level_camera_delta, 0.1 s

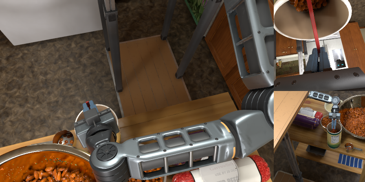R -117 547 185, -36 58 73, -90 -1 -44, 8. Camera 838, 3 92 40, 100 -3 0

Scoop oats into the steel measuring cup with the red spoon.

R500502500500500500498
